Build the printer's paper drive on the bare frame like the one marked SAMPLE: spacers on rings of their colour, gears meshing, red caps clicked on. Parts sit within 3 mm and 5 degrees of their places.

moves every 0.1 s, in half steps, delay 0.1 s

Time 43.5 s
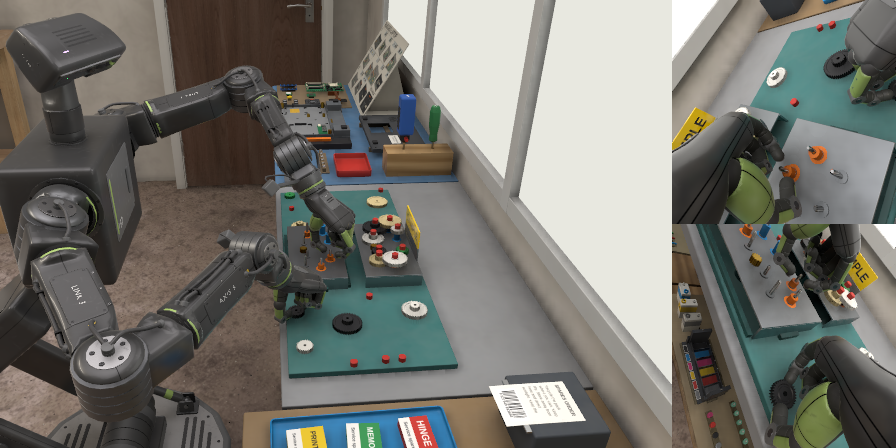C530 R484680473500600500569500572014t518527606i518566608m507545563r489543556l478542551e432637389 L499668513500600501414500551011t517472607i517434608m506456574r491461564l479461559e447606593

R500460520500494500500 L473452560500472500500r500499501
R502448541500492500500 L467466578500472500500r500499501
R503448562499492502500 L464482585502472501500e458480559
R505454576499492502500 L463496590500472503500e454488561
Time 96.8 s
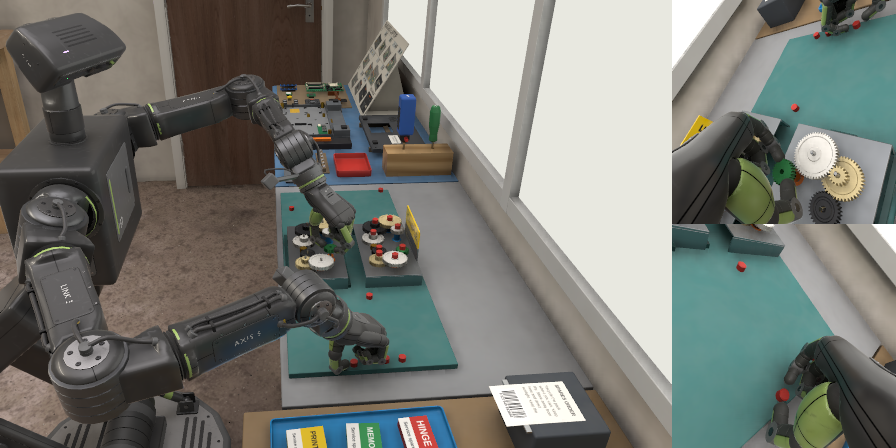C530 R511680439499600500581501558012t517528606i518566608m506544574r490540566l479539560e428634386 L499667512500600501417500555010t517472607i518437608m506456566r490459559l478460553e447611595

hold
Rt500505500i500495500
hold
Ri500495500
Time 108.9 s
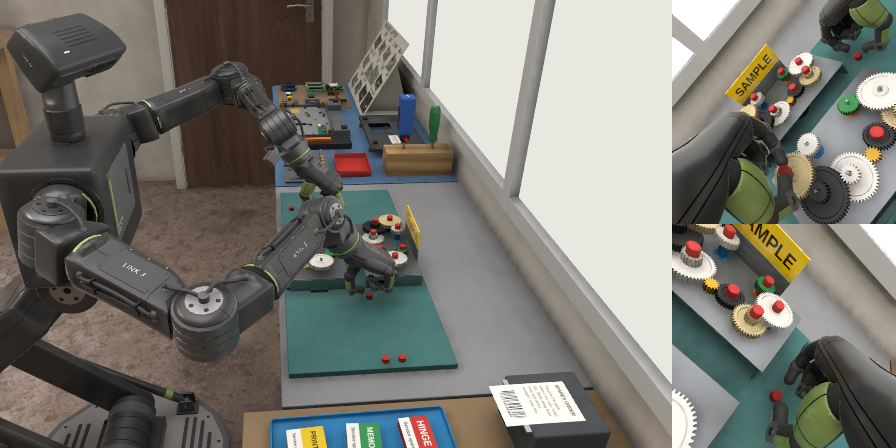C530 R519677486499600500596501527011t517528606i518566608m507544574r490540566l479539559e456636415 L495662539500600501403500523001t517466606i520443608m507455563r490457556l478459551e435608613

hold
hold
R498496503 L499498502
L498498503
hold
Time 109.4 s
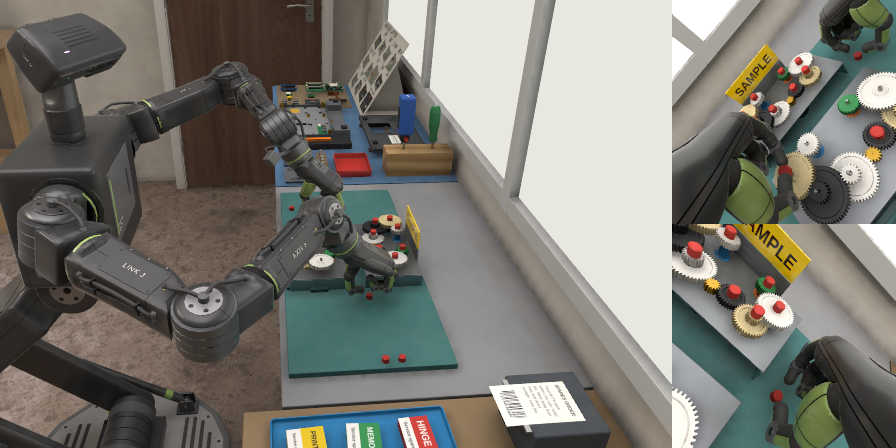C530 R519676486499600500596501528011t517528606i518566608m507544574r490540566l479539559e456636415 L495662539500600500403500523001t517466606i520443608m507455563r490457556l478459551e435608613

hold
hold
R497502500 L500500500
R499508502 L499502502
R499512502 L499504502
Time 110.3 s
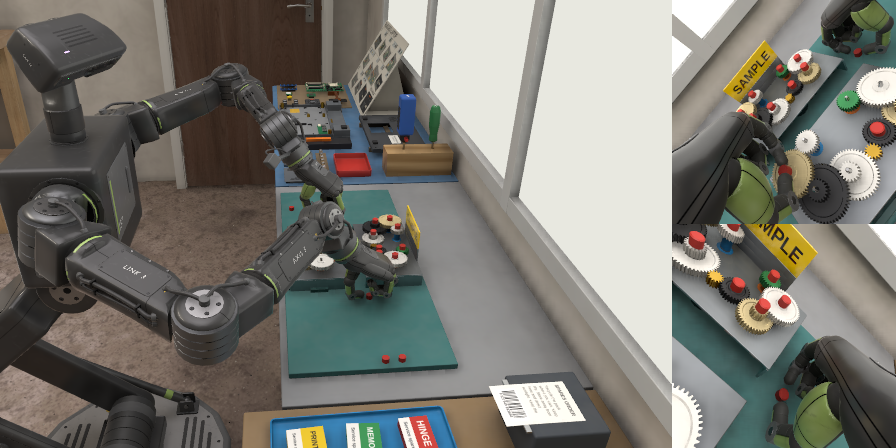C530 R519680486499600500596501528011t517528606i518566608m507544574r490540566l479539559e456637415 L495664540500600500403500523001t517466606i520443608m507455563r490457556l478459551e435609613

hold
hold
Rt500505500i500495500
hold
Ri500495500 Lt502495498i500506496
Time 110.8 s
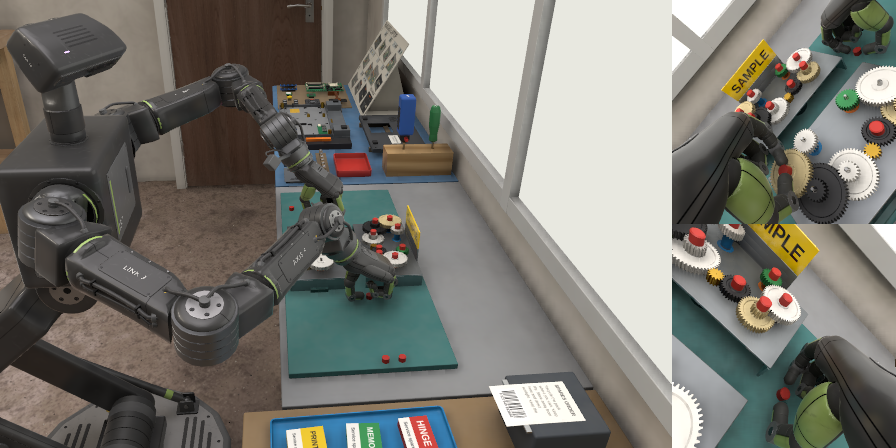C530 R519680486499600500596501528010t517529606i518565608m507544574r490540566l479539559e456637415 L495665540500600500403499523001t517466606i520443608m507455563r490457556l478459551e435610613

Ri501495500
Rt500501500i501495500
Rt500501500i501495500
Rt500499499i500499499
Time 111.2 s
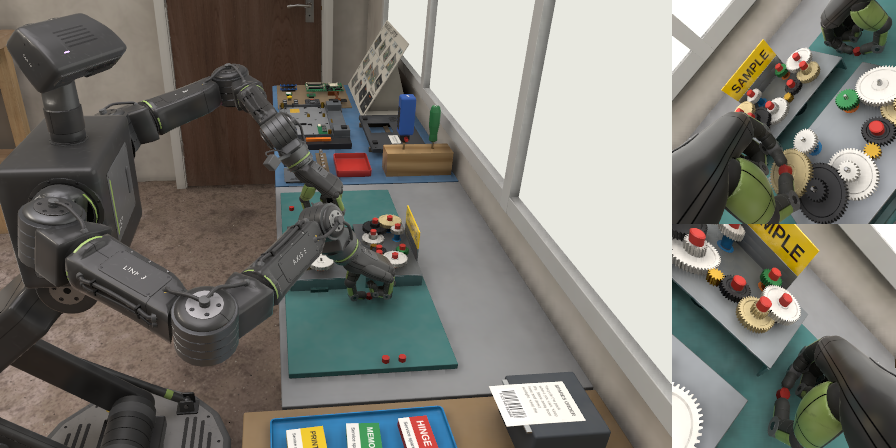C530 R519680486499600500596501528003t517533607i518559608m507544574r490540566l479539559e456637415 L495665540500600501403499523002t518466606i519443607m507455563r490457556l478459551e435609613

Rt500502498i500497498m500500498r500500498l500500498
Rt501505497i501496496m500500497r500500497
Rm500500497l501500497
Rt501506498i501494497m500500497r500500497
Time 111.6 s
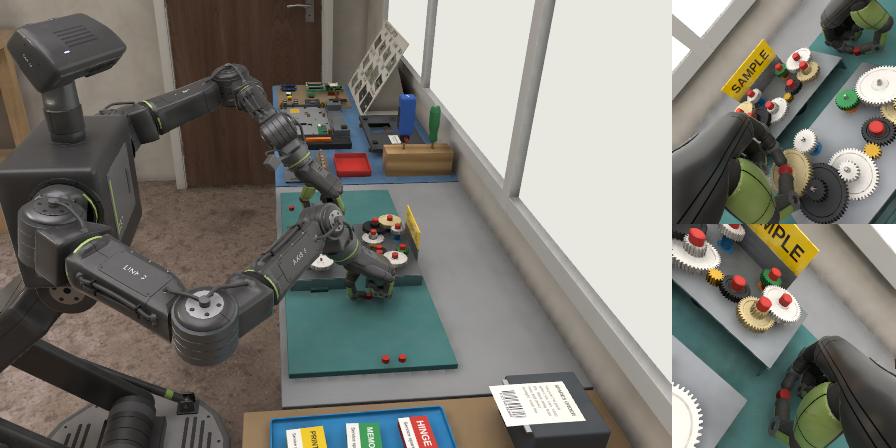C530 R519680486499600500596501528002t517534606i518557608m507544572r490540564l478539558e456637415 L495665540500600501403499523002t518466606i519443607m507455563r490457556l478459551e435610613

Rm500500497r500500497l501501498
Rm500500497l500500498
Rm500500497r500500497l500500498
hold
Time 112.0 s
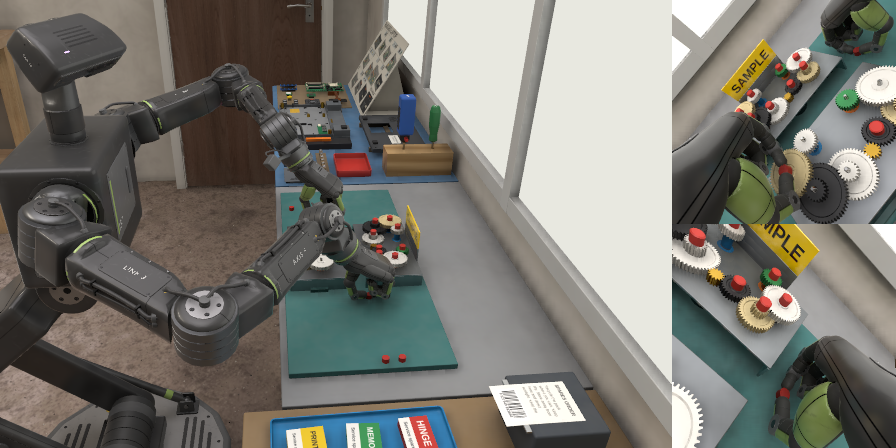C530 R519680486499600500596501528002t518534606i518557608m507544568r491540561l479540555e456637415 L495665540500600501403499523002t518466606i519443607m507455563r490457556l478459551e435610613

Rm500500497r500501497l500501498 Lt500493497i501508495r500500501
L499500502t501486493i503514491m500500501
Rm500500497l500501498 L499502502t502480489i504519487
Rm500501498r499501498l500501498 L497506500i504519486
L497510500t503479488i505520486m500500499r500500499
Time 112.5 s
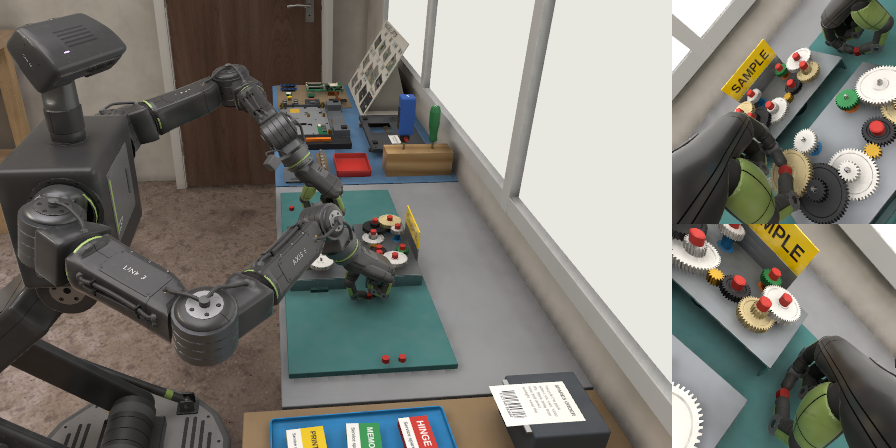C530 R519680486499600500596501528002t518534606i518557608m507544565r491541558l479541553e456637415 L495665540500600501403500523001t518466606i519443607m507455564r490457557l478459551e435610613

L497514500
Rm500500499r500502499 L497514500
L497514500500500503500
L499512502
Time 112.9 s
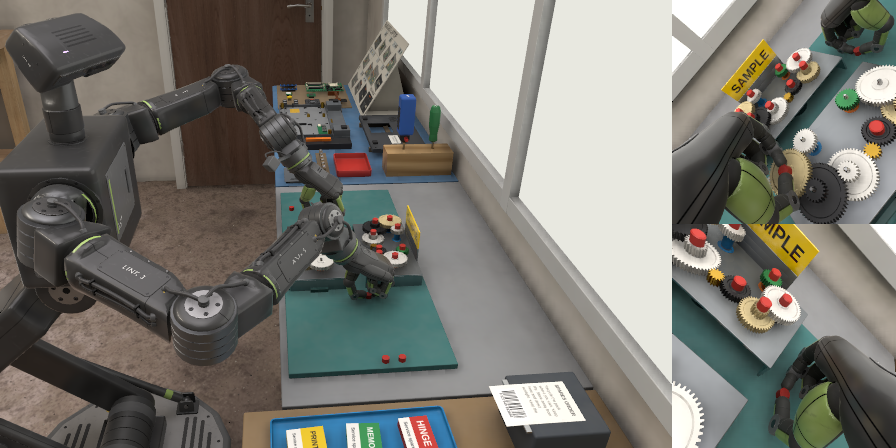C530 R519680486499600500596501528002t518534606i518557608m507545563r490542556l478542551e456637415 L495665540501600500403500523001t518466606i519443607m507455563r490457556l478459551e435610613

L496506502e500496500
L496500502e500490497
L497496500e500492497
L497494500
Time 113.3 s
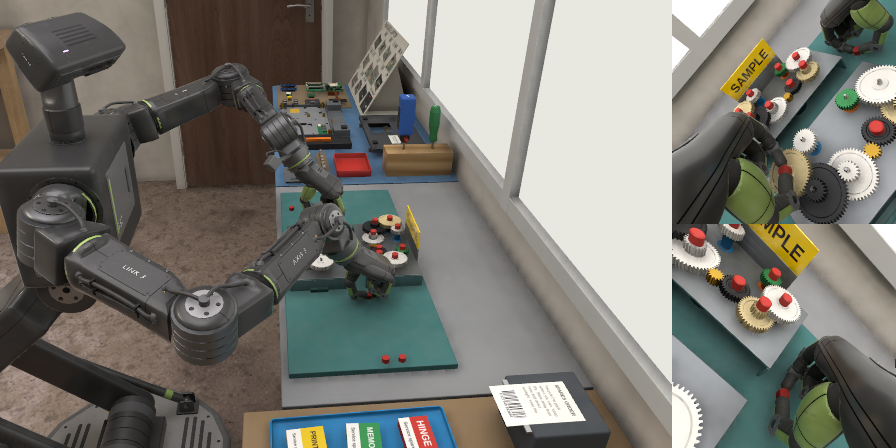C530 R519680486499600500596501528002t518534606i518557608m507545562r490543556l478542551e456637415 L495665540499600500403499523001t518466606i519443608m507455563r490457556l478459551e435609613

hold
hold
Lt501489494i502511493
Lt500500499i500501500
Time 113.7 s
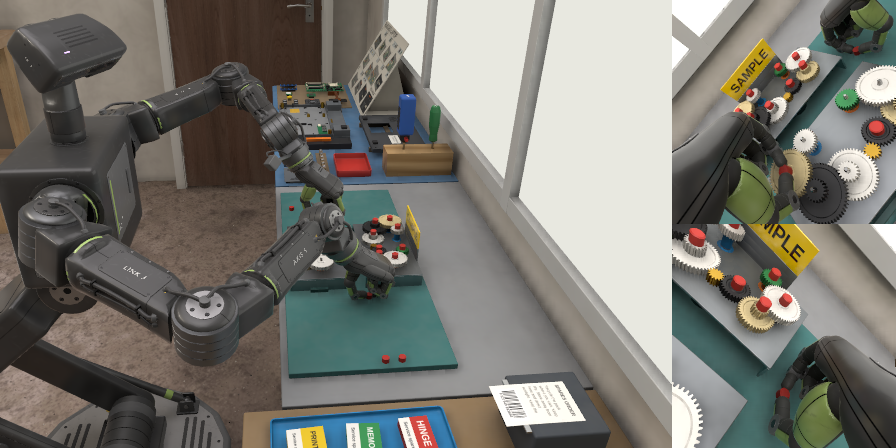C530 R519680486499600500596501528002t518534606i518557608m507545562r490543556l478542551e456637415 L495665539499600501403499523001t518466607i518443608m507455563r490457556l478459551e435608613

Lt500502500i500498500
Lt500505501i499496500
Lt500506501i499493499m500501503r500501502l500501501
Lt500504500m500501506r500503503l500501504
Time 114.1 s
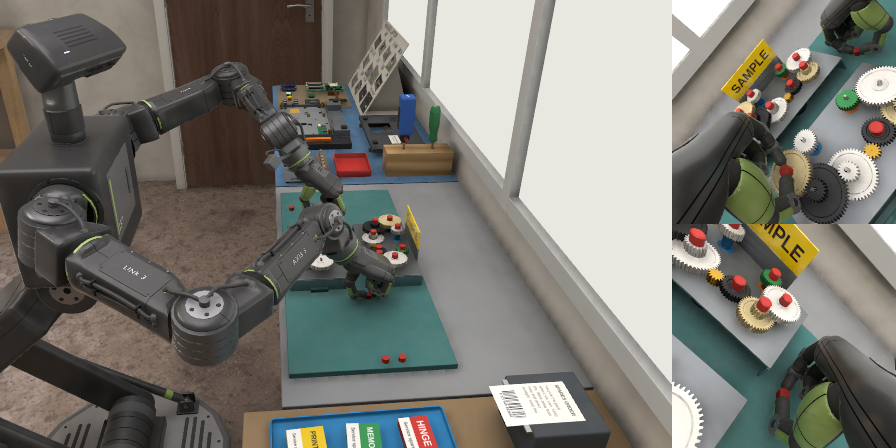C530 R519680486499600500596501528002t518534606i518557608m507545562r490543556l478542551e456637415 L495664540499600501403499523004t518468607i518441608m507455563r490457556l478459551e435608613

Lt500500499m500500507r500502506l500501503
Lt500498499i500499500m500500506r500501504l501501506
R497492500 Li500501500m500500506r500500503l501501504
R496482502 Li500501500r500500502l501501504
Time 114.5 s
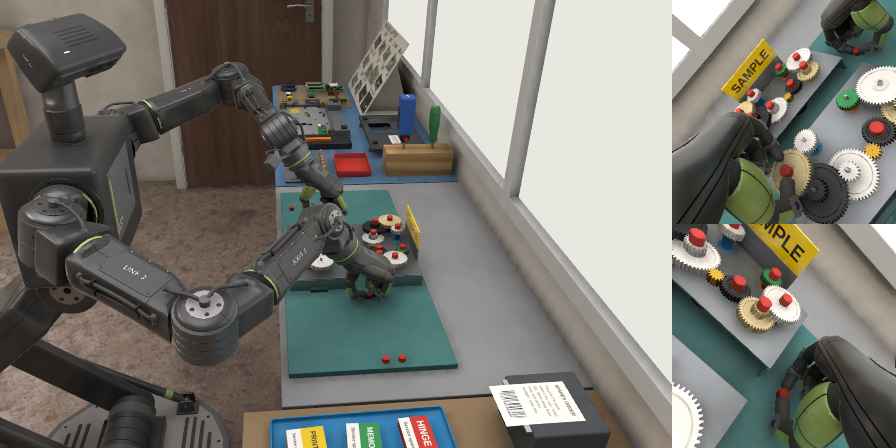C530 R519680486499600500596501528002t518534606i518557608m507545562r490543556l478542551e456637415 L495664540499600501403499523009t518470606i518436608m507456571r490460562l478460556e435608613

R488470506 L498494503r500500502
R474460515 L497484508r500500502
R459452524 L498484526t500502500i500498500r500500502l500500501
R446452535 L498498553r500500502
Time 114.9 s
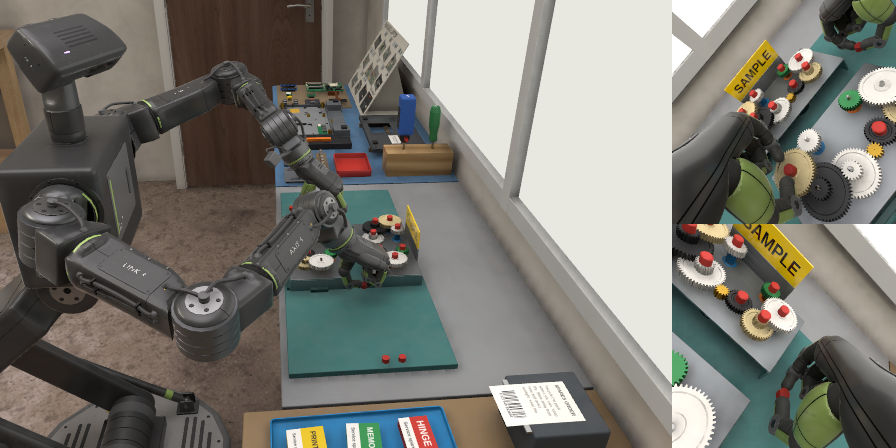C530 R515673489499600500596501528002t518534606i518557608m507545562r490543556l478542551e456635415 L495663541499600500403499523008t518470606i518436608m507456574r490460564l479461559e434608613

R437458540 L498514576
R433464542 L498530589
R438472539 L498540583
R448482533e511486518 L498544563e466522532
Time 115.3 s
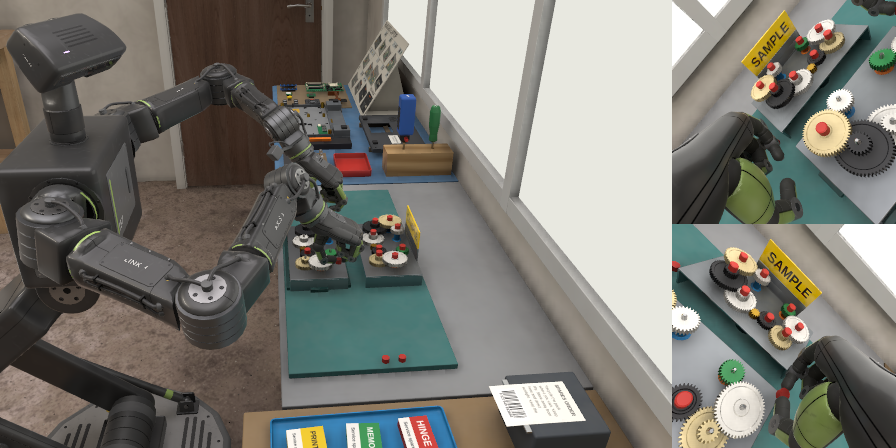C530 R502665497500600500596500528002t518534606i518557608m507545562r490543556l478542551e458632417 L494667557499600500403499523011t518472606i518434608m507456574r490460566l478461560e426612623

R460494523 L498540539
R476506512 L500528517
R489510504 L499518504
R494504501
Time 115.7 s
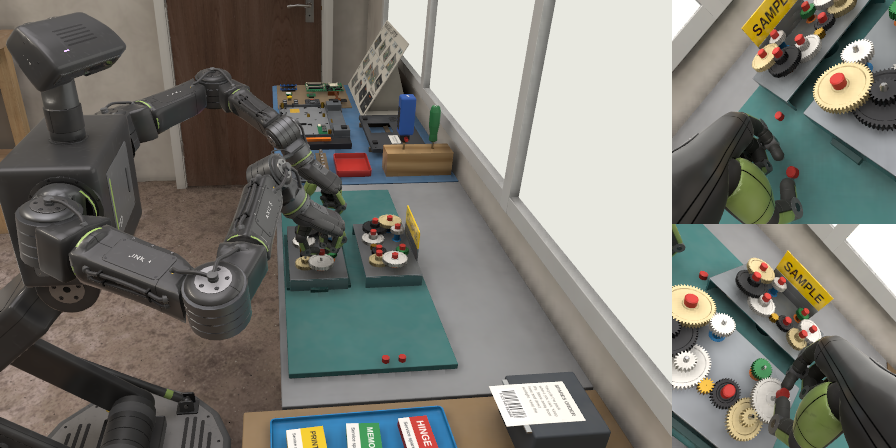C530 R495665502499600500596501527002t518534606i518557608m507545562r490543556l478542551e459631420 L494675565499600500403499524011t518472606i518434608m507456574r490460566l478461560e421616628

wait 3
L498498499
hold
R500498497
L500498497
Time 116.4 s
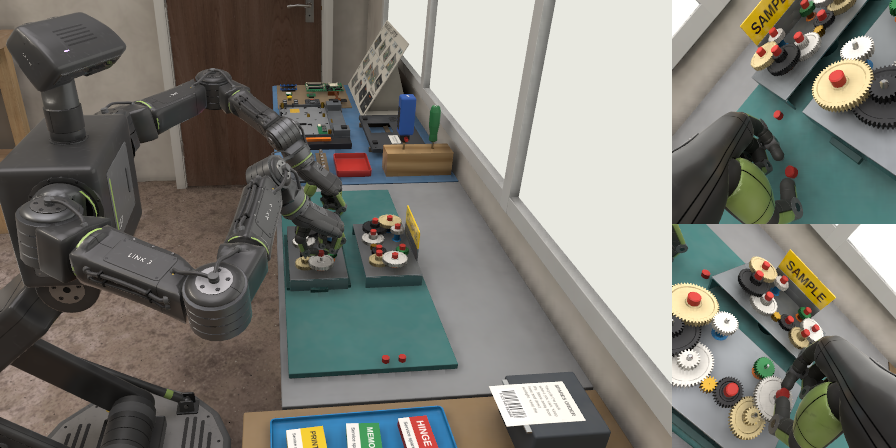C530 R495665502499600500596501528002t518534606i518557608m507545562r490543556l478542551e460631420 L494676565499600500403499523011t518472606i518434608m507456574r490460566l478461560e421616628

hold
hold
hold
R498500499 L497502498
R498502499 L497506498
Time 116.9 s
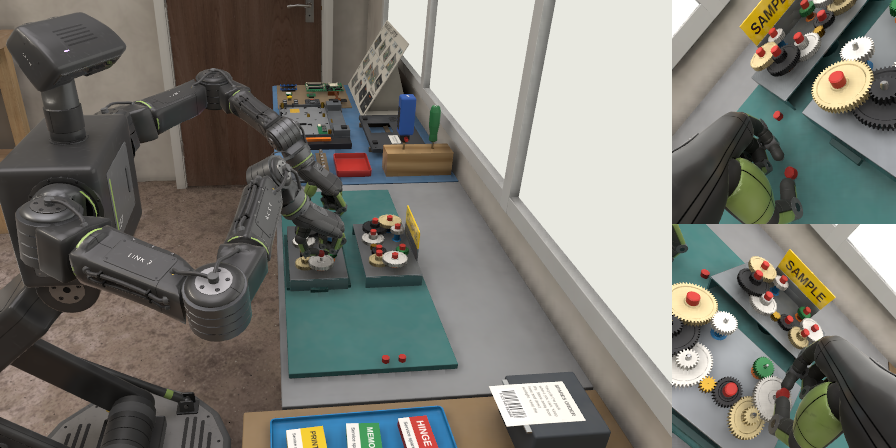C530 R495665502499600500596501528002t518534606i518557608m507545562r490543556l478542551e459631420 L494676565499600500403499523011t518472606i518434608m507456574r490460566l478461560e421616627

R498504499 L498510499
R498506499 L498512499
R498508499 L498510499
R498506499 L498506499
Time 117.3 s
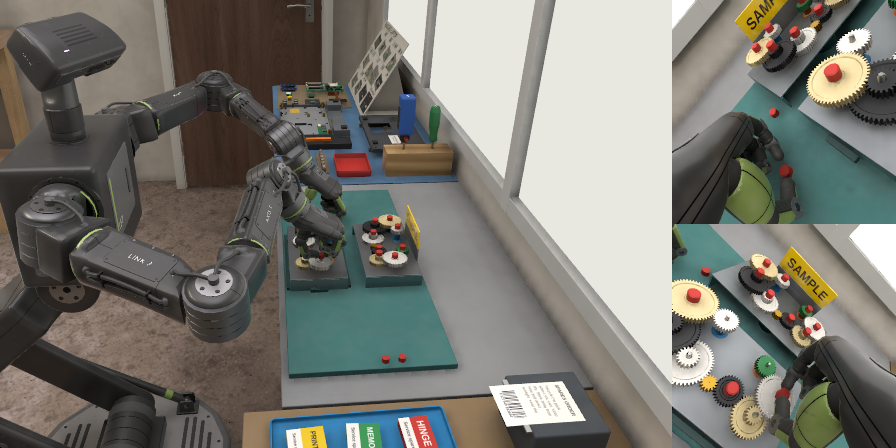C530 R495667502499600500596501528002t518534606i518557608m507545562r490543556l478542551e459632420 L494679564499600500403499523011t518472606i518434608m507456574r490460566l478461560e421618627

R498502499t500504498i502493496
R498500499
Lt500495500i501505500
hold
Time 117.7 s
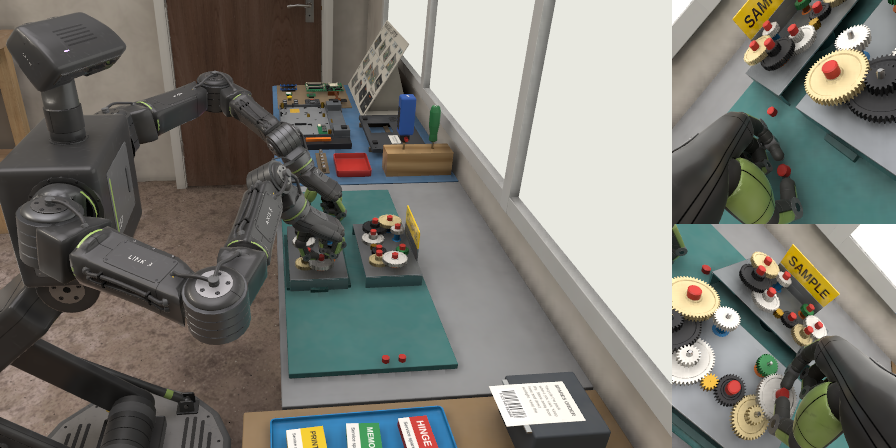C530 R495668502499600500596501528002t518534606i520557608m507545562r490543556l478542551e459632420 L494679564499600500403499523011t518472606i518435608m507456574r490460566l478461560e421618627

Li500505500
Li500505500
Lt500499500i500505500
Lt500498500i501505500
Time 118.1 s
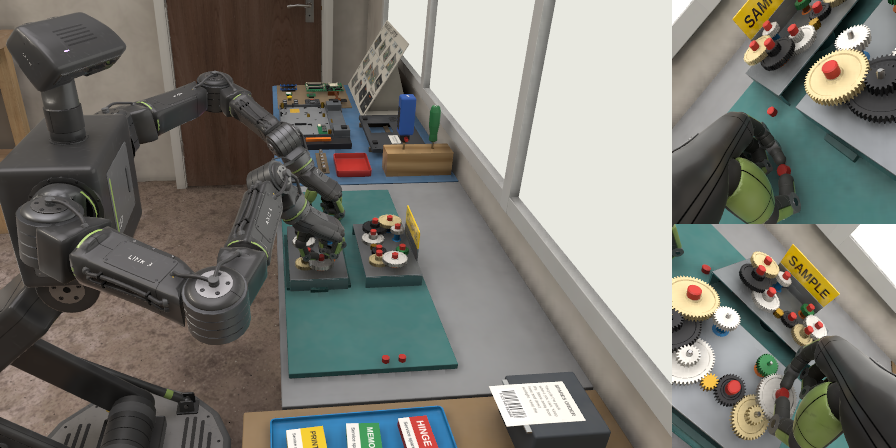C530 R495668501499600500596501528002t518534606i520557608m507545562r490543556l478542551e459633420 L494679564499600500403499523003t518467606i518441608m507456574r490460566l478461560e421618627

Lt500501499i500501499
Lt500498498i500502498m500500498r500500499l500500498
Lt501495497i501504497m500500497r500500497l501500497
hold
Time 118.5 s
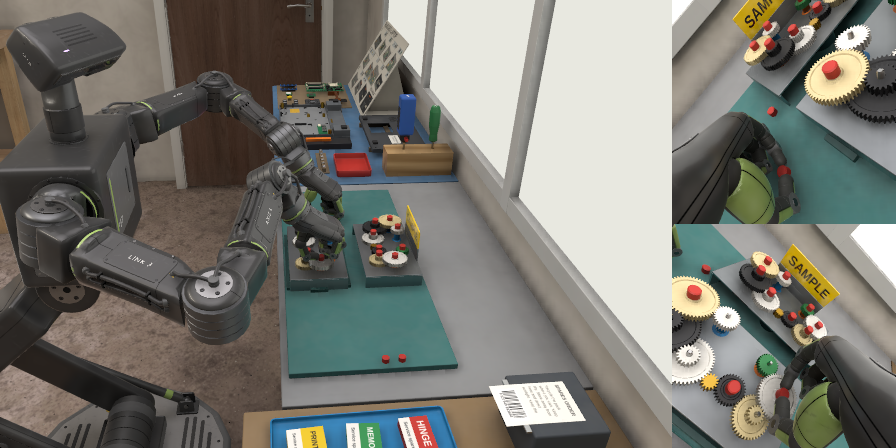C530 R495668501499600500596501528002t518534606i520557608m507545562r490543556l478542551e459633420 L494679564499600500403499523002t518467606i518443608m507456573r490460565l478461559e421618627

Lt500494498i501506497m500500497r500500497l501499497
Lm500500497r500500497
Lm500500497l501499498
Li501507497m500500497r500500497l500500498
